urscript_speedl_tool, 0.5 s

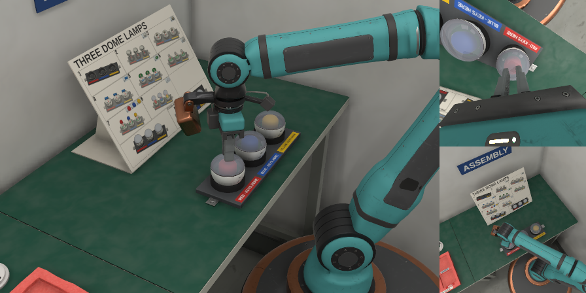R 18 717 1018, 0 100 0, 18 0 -98, 15. Camera 1612, 0 57 82, 100 0 0

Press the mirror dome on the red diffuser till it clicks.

speedl(in_tool([0.002, 0.000, 0.026, 0.00, 0.00, 0.00]), a=5)
rq_move(221)
